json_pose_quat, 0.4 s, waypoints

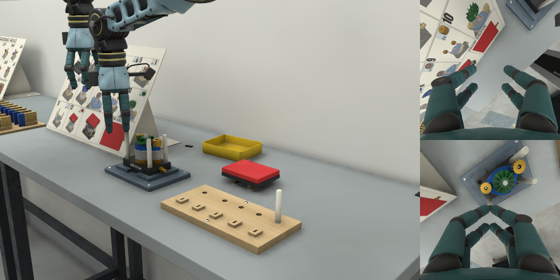R 336 2 996, 0 -2 -100, -51 -86 2, 0, tips 19 -8 131, 19 8 131, -19 6 132, -19 -8 131. L 374 191 1069, 0 0 -100, -79 -61 0, 44, tips 19 30 131, 19 -30 131, -19 -31 131, -19 30 131. Base. Camera -198 -835 1258, 67 68 -29, 71 -70 -1
{"right": {"position": [0.336, 0.002, 0.996], "rotation": [0.012, 0.965, -0.263, 0.001], "gripper": 0.000, "thumb": [0.019, -0.008, 0.131], "index": [0.019, 0.008, 0.131], "middle": [-0.019, 0.006, 0.132], "ring": [-0.019, -0.008, 0.131]}, "left": {"position": [0.374, 0.191, 1.069], "rotation": [0.001, 0.897, -0.442, 0.001], "gripper": 0.044, "thumb": [0.019, 0.030, 0.131], "index": [0.019, -0.030, 0.131], "middle": [-0.019, -0.031, 0.131], "ring": [-0.019, 0.030, 0.131]}, "base": [0.000, 0.000, 0.000]}

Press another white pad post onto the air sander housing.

{"right": {"position": [0.337, 0.002, 0.992], "thumb": [0.019, -0.002, 0.129], "index": [0.019, 0.000, 0.129], "middle": [-0.019, -0.001, 0.129], "ring": [-0.019, -0.001, 0.128]}, "left": {"rotation": [0.000, 0.897, -0.442, 0.001]}}
